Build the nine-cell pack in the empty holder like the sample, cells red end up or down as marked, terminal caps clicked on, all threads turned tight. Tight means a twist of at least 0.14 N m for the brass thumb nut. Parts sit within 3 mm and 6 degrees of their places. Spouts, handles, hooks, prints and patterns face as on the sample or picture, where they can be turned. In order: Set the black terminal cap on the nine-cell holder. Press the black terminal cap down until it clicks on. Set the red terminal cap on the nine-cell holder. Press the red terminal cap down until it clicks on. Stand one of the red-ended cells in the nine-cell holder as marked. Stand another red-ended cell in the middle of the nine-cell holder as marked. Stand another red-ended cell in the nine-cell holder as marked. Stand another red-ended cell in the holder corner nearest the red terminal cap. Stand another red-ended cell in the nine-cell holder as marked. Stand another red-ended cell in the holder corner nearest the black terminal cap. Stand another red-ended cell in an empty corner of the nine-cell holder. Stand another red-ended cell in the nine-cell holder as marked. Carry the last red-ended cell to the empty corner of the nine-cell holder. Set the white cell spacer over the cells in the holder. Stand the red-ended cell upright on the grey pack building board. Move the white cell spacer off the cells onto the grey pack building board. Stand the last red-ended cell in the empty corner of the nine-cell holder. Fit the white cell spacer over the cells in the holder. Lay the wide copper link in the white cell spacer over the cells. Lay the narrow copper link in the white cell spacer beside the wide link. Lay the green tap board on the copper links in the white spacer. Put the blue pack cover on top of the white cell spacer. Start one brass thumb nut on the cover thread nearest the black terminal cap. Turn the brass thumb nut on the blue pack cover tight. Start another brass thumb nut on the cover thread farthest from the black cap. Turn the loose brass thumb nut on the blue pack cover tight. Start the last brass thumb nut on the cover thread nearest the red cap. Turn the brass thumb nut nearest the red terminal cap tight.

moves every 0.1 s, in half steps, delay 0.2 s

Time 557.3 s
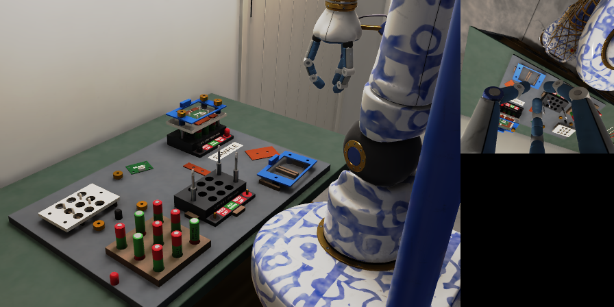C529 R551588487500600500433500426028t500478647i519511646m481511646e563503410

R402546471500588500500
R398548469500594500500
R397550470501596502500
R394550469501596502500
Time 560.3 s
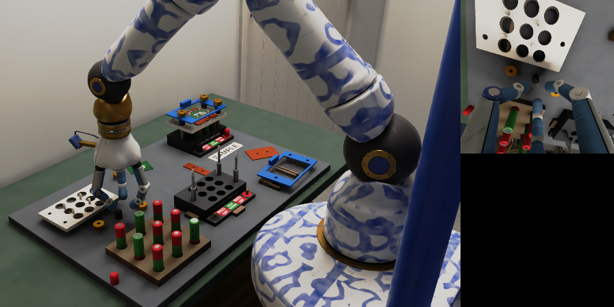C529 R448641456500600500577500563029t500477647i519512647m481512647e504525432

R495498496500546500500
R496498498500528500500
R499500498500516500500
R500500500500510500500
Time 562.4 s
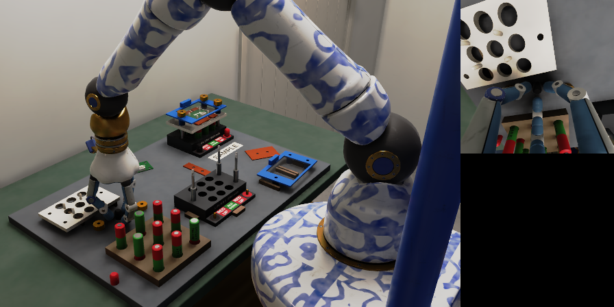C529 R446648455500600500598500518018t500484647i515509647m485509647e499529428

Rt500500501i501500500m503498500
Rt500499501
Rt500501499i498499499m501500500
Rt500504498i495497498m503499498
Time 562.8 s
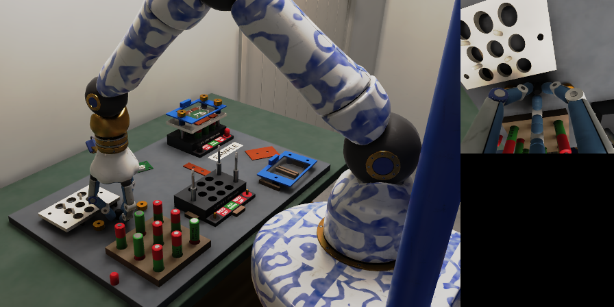C529 R446648455500600500598500518015t500484647i514509647m488507646e499529428

Rt500505498
hold
Ri497496499
hold
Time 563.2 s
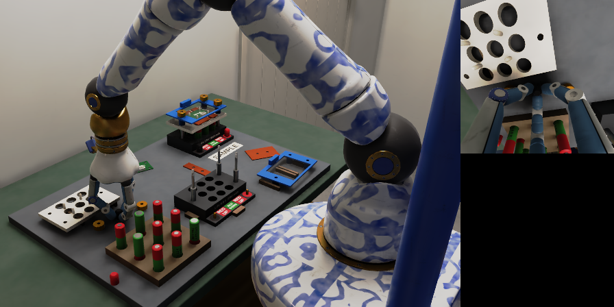C529 R446648455500600500598500518011t500485646i512509646m491506645e499529428

R500494500
R500486500
R503470501
R509452499
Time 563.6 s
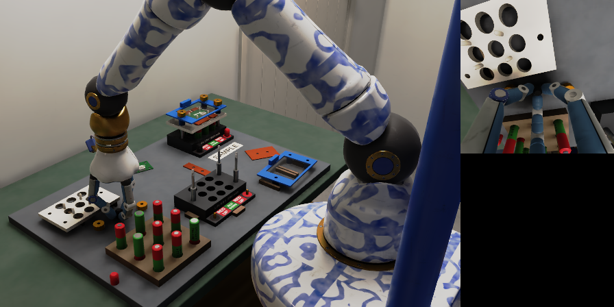C529 R446647455500600500598500518011t500485646i512509647m491506644e499529428

R529428498500496500500
R554414498502494499500
R582420497502492499500
R601436494499488498500
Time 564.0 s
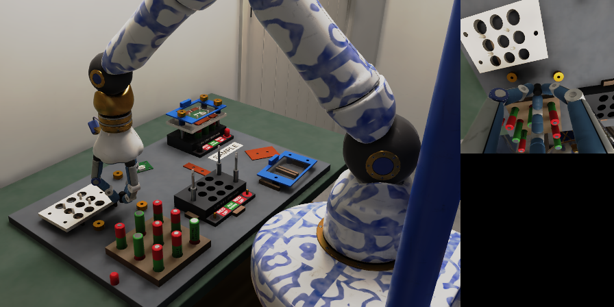C529 R451634455499600500598501520011t500485646i512509647m491506644e506522426

R614452495499486498500i496495497m501499500
R619466496499486498500i496494497
R620494493499488498500m502499500
R613524493501488497500
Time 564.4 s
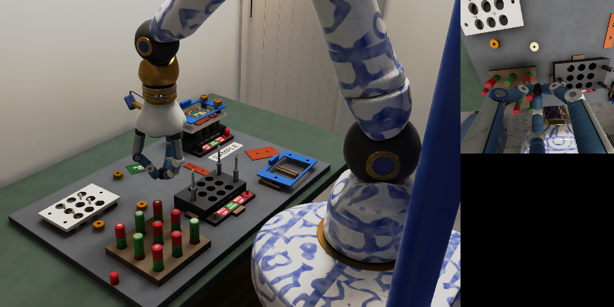C529 R473622454499600500596501529010t500485646i512508646m491505644e526510423

R583560496501490497500
R551584498499494498500
R523572499
R507544500
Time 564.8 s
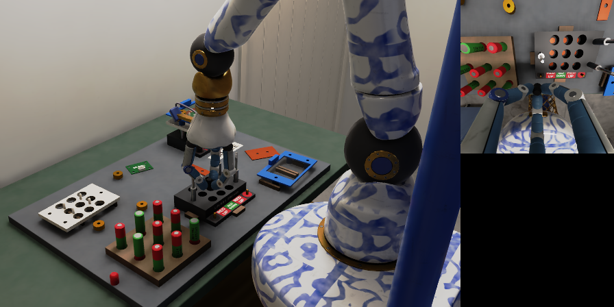C529 R494632452499600500593501537010t500485646i512508646m492505645e536506422

R502524499
R500514500
R500506500
R500502500
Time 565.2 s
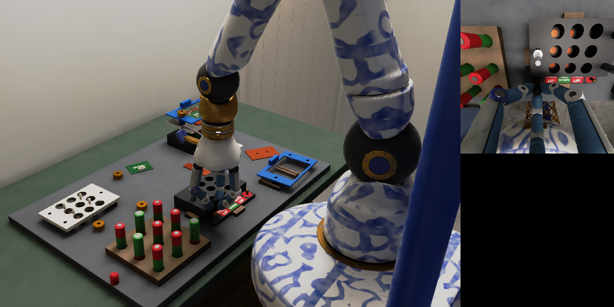C529 R495639452500600500593500537010t500485646i512508646m492505645e531508425

hold
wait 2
R498502501
R498506504
R497508507
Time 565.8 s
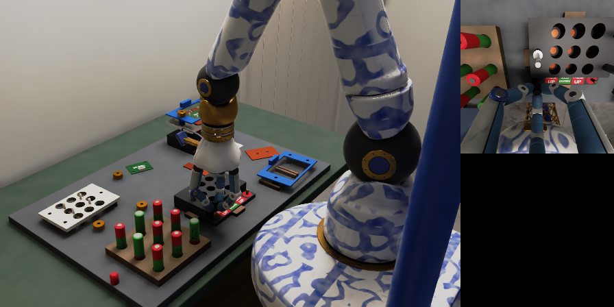C529 R495640452500600500593500537010t500485646i512508646m492505645e530509425

R499508506
R499506503
R500504500
hold
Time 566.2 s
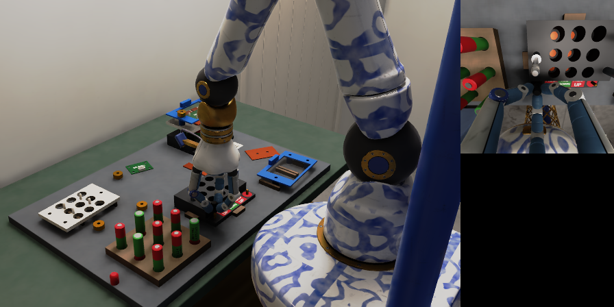C529 R495641454500600500593500537010t500485646i512508646m492505645e528509426

R500504500
R500504500
R500504500
R502508499i497494498m501499499
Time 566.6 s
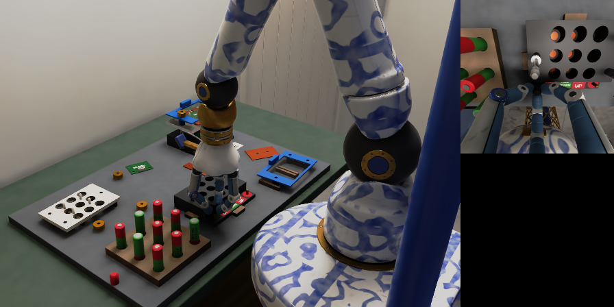C529 R495642454500600500593500537010t500485646i512508646m492505645e527510427

R500510500
R501510502
R501510502t500503499i497496498m500499500
R500498500i497495498m501499499
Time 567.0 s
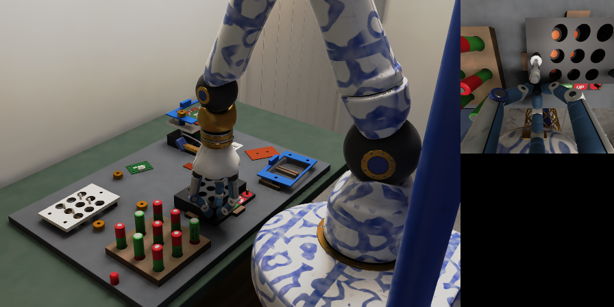C529 R495644454500600500593500537010t500485647i512507646m492505644e526511428

Ri498495498
Rt500505498
Ri498495498
hold
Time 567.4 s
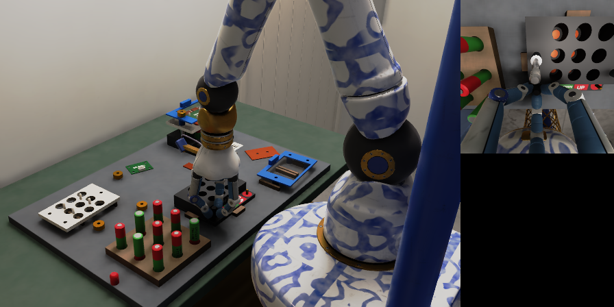C529 R495644453499600500593500537010t500484647i512507646m492504644e526511427

hold
Rt500503499i498497499
Rt500501500i500499500m500499500
Rt500499500i501500500m499500500
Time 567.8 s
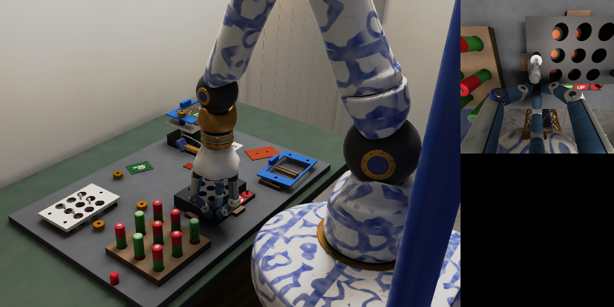C529 R495644454500600500593500537010t500484647i512507646m492504644e526511427

Rt500498500i502501500m498501500
Rt500498500i502501500m498502500
Rt500497500i503501500m497502500
Rt500496499i506503500m494504501
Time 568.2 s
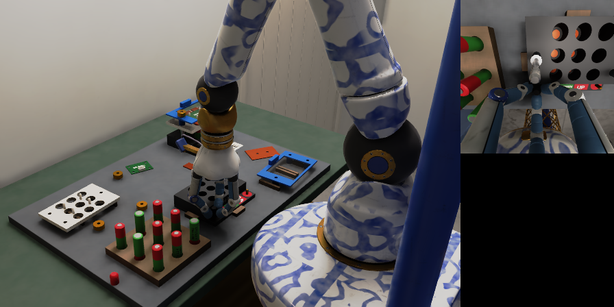C529 R495644453500600500593500537012t500483647i513508646m491504644e526511427

Ri507503500m494504501
Ri507503501m494504502
R498500501i507503501
R498498501i507502502
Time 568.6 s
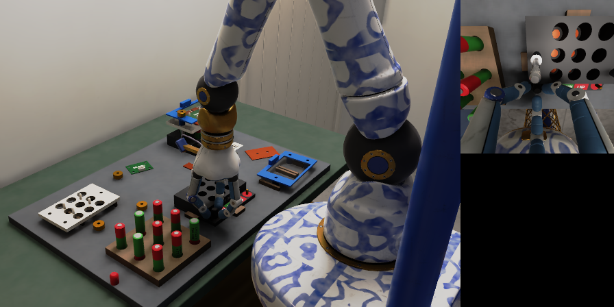C529 R495644453500600500593500537022t500479646i516510645m485508645e526510427

R500496500i507502502
R500492500i507501502
R500484500i506500502m499501500
R499482503
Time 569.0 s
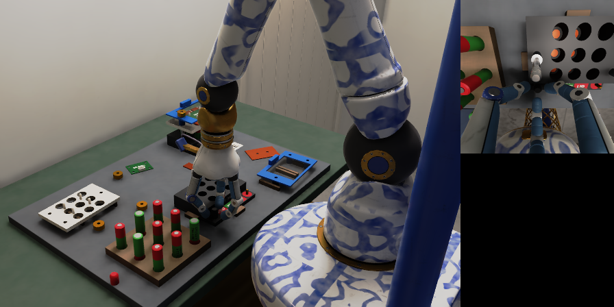C529 R495643453500600500593500537027t500478646i519513646m482510646e527510427

R497486502i503498501
R497490502i497498500
R495494503i495499499
R495498503i495499499
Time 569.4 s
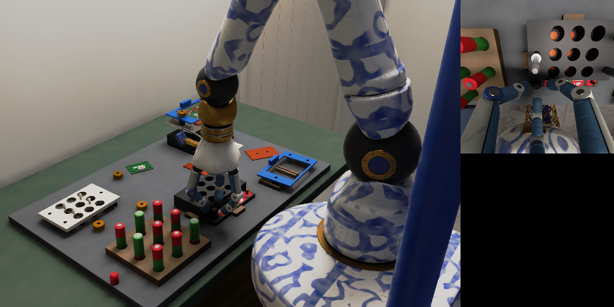C529 R495640454499600500593501537030t500478646i524512648m482511646e529509426

hold
hold
Rt500501500i498499500m501500500
Rt500504500i495498500m504498500
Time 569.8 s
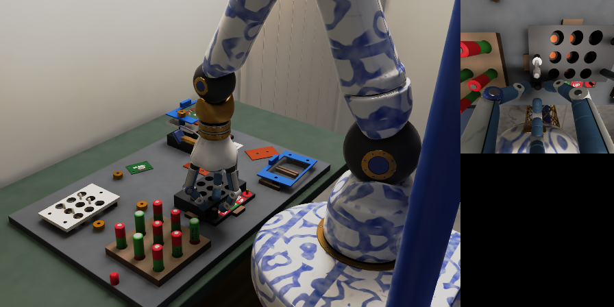C529 R494640454500600500593500537027t500478646i519511647m481511646e529509426

Ri495498500
Rt500504500i495497500m504498500
Rt500504500i495497500m504498500
Rt500504500i495497500m504498500
Rt500504500i495497499m504498500
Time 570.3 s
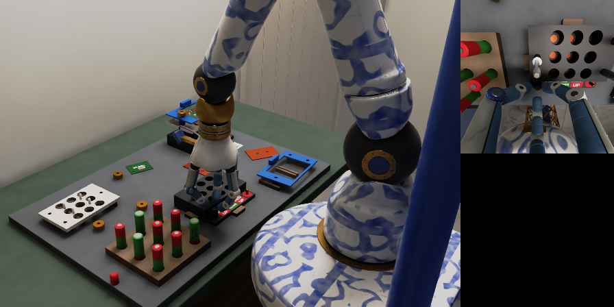C529 R494640454500600500593500537019t500482646i514509647m485509646e529509426

Rt500504500i495497499m504497500
Rt500504500i495497500m504497500
Rt500504500m504497500
Rt500504500i496498500m504497500
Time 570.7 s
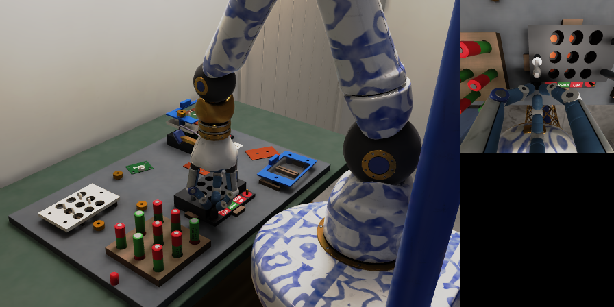C529 R494640454500600500593500537008t500487646i509505646m489507647e529509426

Rt500504500i497498500m505498500
Rt500505500m505498499
R498500501t500505500m504498499
R498500504t500504498i493496496m506496496
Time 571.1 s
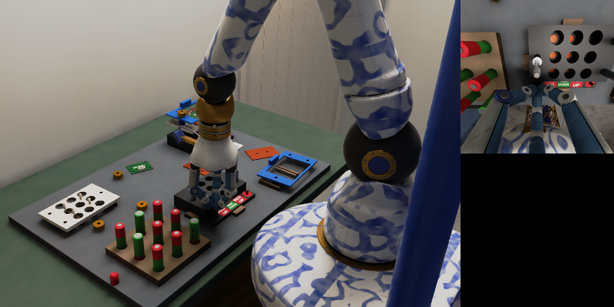C529 R494640454500600500593500537000t500491647i506504648m493504648e529509426

R498502504t500505497m507496496
hold
R500504500i493496496m507496497
R500508500
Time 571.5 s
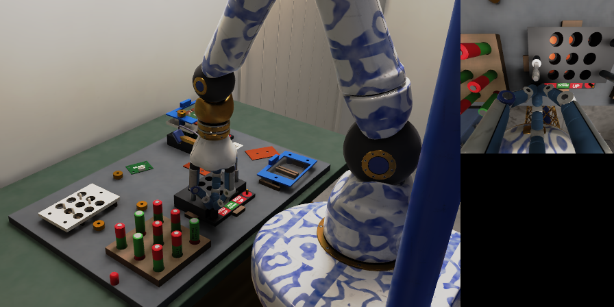C529 R493640455500600500593500537000t500492647i506503648m493504647e528509426

R500512500
R500514500
R500518500i493496496
R498522501m505497498
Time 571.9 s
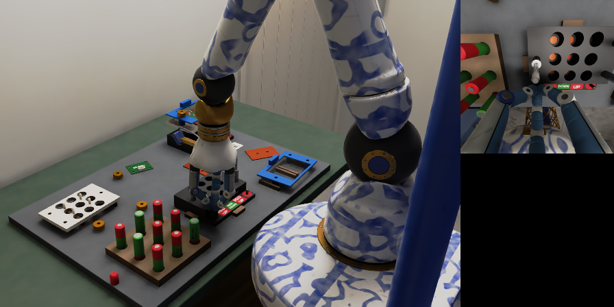C529 R494641455500600500593500537000t500492647i506503648m494503647e528510426

R498526501t500505498
R497530502
R497500502t500507497i489495495m508496497
R496500501t500507496
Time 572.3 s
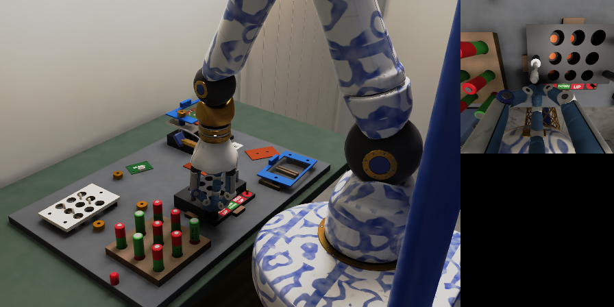C529 R494641455500600500593500537000t500492647i507502647m495502645e527510427

Rt500508496i490494494m510495495
R500504500500500500500t500509496i489494493m510494495
Rt500510495i487493492m512494494
Rt500511495i486493491m513493493
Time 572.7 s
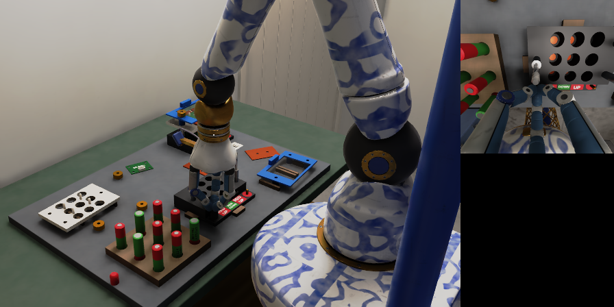C529 R493641455500600500593500537000t500492647i506503648m495502646e527510426

R500498500
R496478498t500503497i494497495m505497496
R488458486500498500500t500491499i507504498m493504499
R468446461500496500500t500484499i514508499m485508499
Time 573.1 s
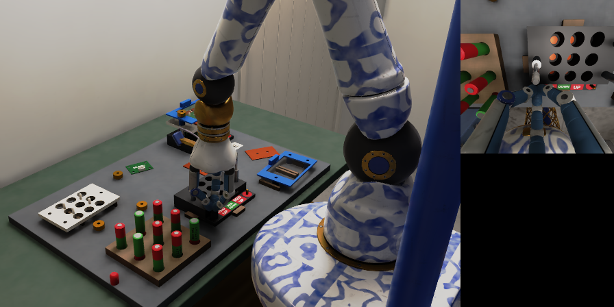C529 R493641455500600500593500537000t500493647i506503648m495503647e528510426

R444450436500492500500i514508500m485509500
R426466419500490500500
R419482409500490500500m495503501
R417488406499490498500
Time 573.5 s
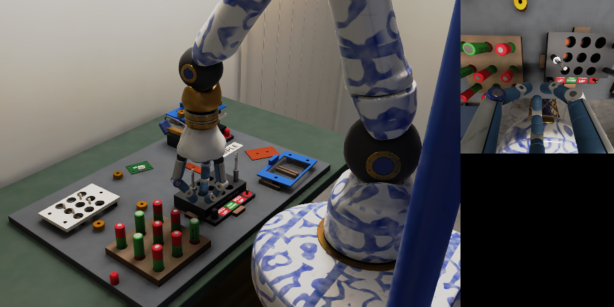C529 R486631447500600500592500540021t500480646i516508646m484508646e534507420

R416490404499490498500i500501500m500500501
R416492404498490501500t500501500m501500500
R420502411498492501500
R437538429498494501500
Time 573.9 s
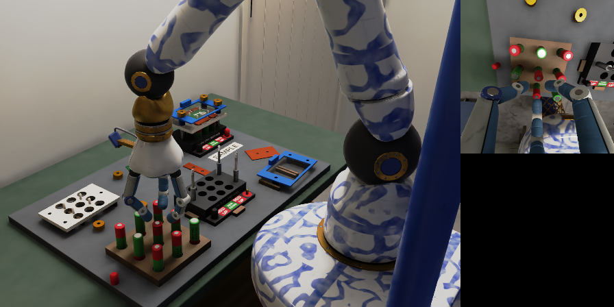C529 R466627424501600501588499548031t500476646i521511647m479511647e524510413

R457566452499494503500
R477560476
R494540494
R501524502
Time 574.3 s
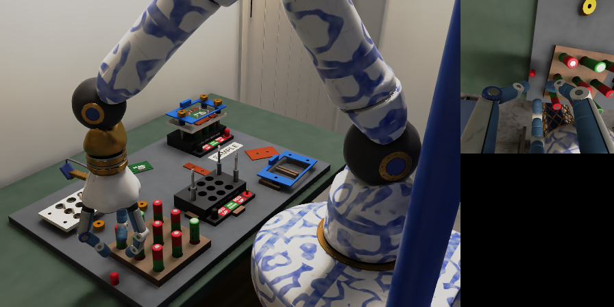C529 R454634410501600501586499552030t500477646i520512647m480511647e513516409

R501516502
hold
R501502502
hold
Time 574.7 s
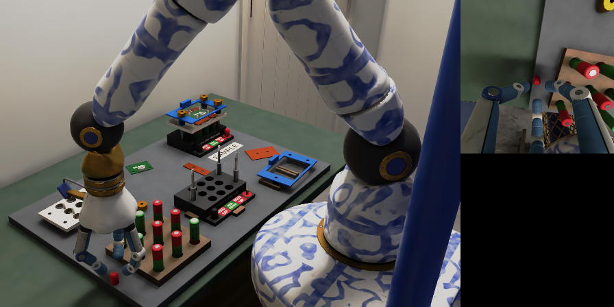C529 R453641409500600500586500552030t500477646i520512647m480511647e509519408

hold
R500504500
R500516500
R499528498499498498500
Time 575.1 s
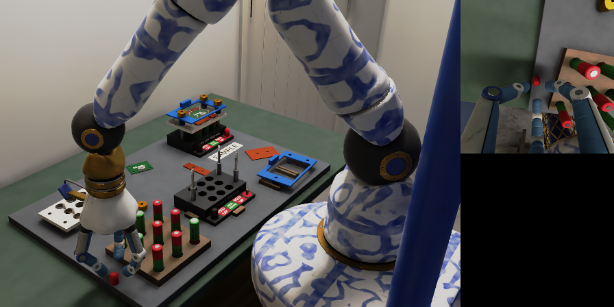C529 R454641410500600500586500552030t500477646i520512647m480511647e509519408

R502530499
R500524500
R500512500
hold
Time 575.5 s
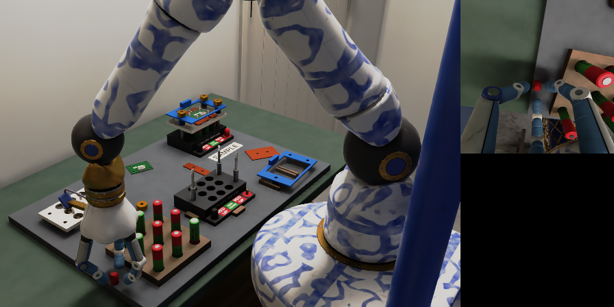C529 R454646409501600500585499553030t500477646i520512647m480511647e506521408

hold
Rt500502501i497498500m503499500
Rt500507501i492496500m507496500
Rt500509500i491495500m508495500
Rt500504498i494497498m506497498
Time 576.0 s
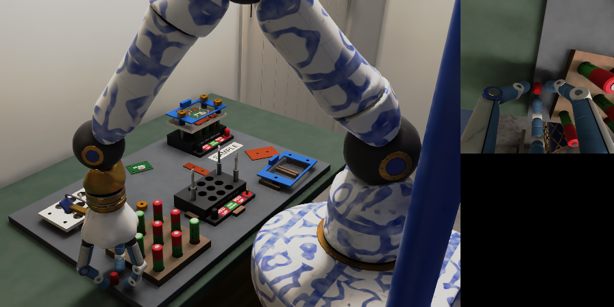C529 R453648409501600500585500553025t500479647i518510647m482510647e505522408

Rt500503500i498499500m502499500
Rt500501500i499499499m502499500
Rt500505499i496496498m504498499
Rt500505498i493495497m505497498
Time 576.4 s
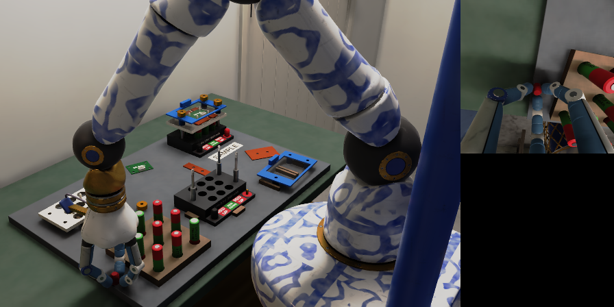C529 R453648409501600500585500553015t500484647i513509647m487507646e505522408

Rt500505497m505497497
Rt500505498
Ri496495498m502499499
R500494500i498495498m501500500
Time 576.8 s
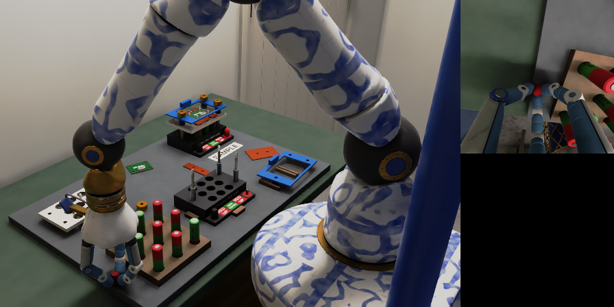C529 R453648409501600500585500553010t500485646i511509646m491505645e505522408

R500486500t500504498m500500501
R502472499
R504456502m501500499
R510432512m501499499
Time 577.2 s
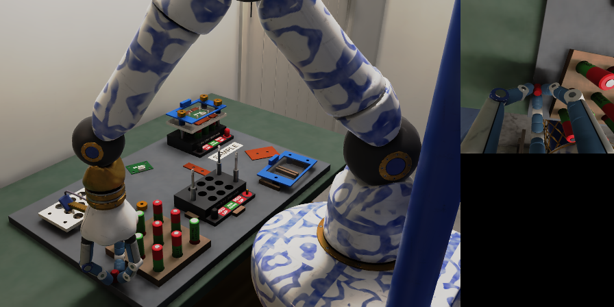C529 R453646409501600500585500553010t500485647i512509646m491505645e506521408

R522418526500502500500
R546438551500504500500
R567468573500506500500i498494498
R576486584500506500500t500505498i497494498m502499499
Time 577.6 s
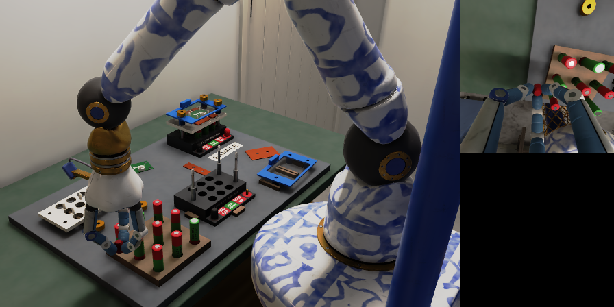C529 R459630415500600500586500551010t500485646i512508646m491505645e519512411

R580494589502506499500
R580498589501506497500
R578498587501508497500i496494498
R577498588502508499500
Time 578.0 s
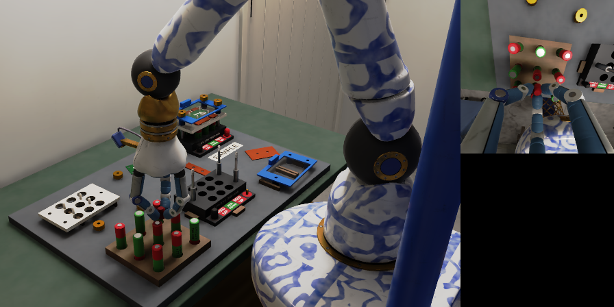C529 R474628432499600500588501548010t500485646i512508647m491505645e529508416

R578498587502506499500
R578498587501506497500
R580498589501506497500
R580500589502506499500
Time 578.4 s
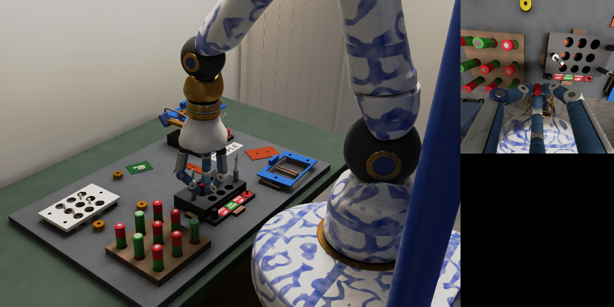C529 R493627453500600499591501542010t500485647i512508647m491505645e539505421

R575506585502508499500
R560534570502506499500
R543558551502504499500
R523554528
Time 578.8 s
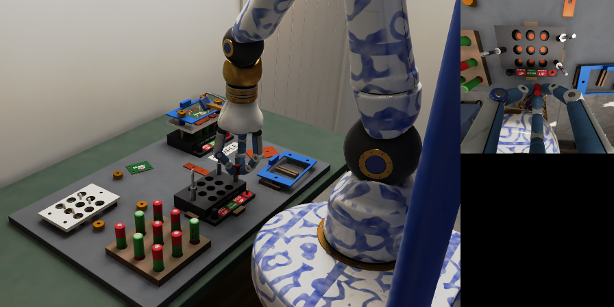C529 R508628469499600499592501538010t500485647i512508647m491505645e542505425

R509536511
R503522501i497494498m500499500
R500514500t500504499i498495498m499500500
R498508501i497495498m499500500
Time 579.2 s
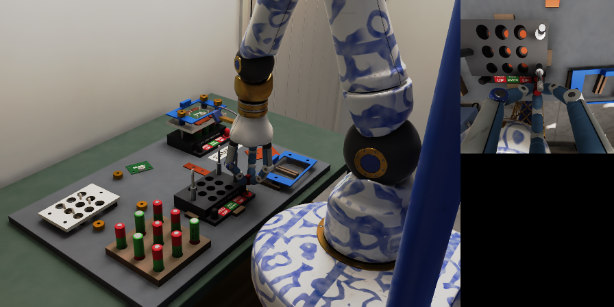C529 R512639474500600500593500537009t500485646i512508647m492505645e533509433

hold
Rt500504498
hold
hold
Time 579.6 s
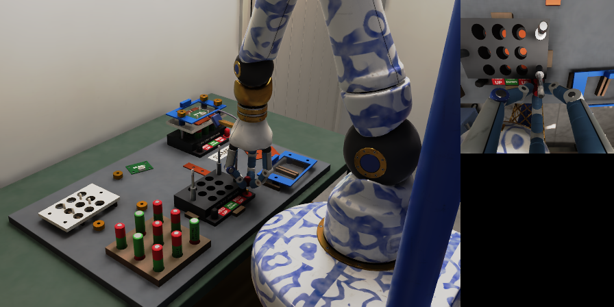C529 R512640475500600500593500537010t500485647i513508647m491505645e532510434

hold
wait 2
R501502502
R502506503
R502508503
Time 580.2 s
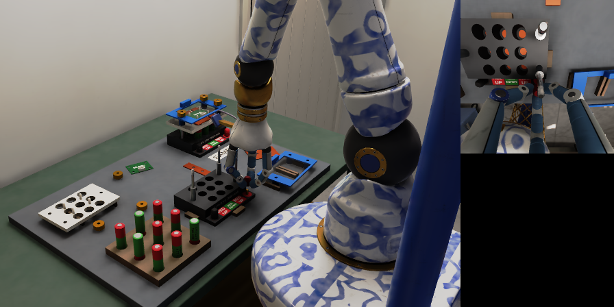C529 R512640475500600500593500537010t500485647i513508647m491505645e532510434

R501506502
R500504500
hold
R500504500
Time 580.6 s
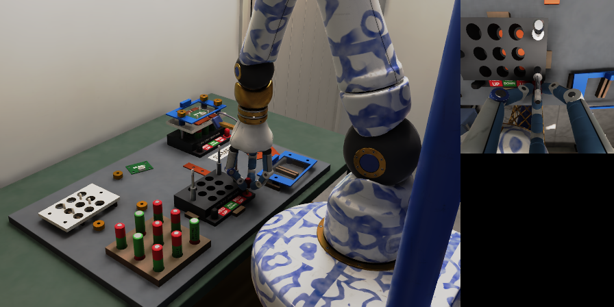C529 R513642475500600500593500537010t500485647i513508647m491505645e531510435

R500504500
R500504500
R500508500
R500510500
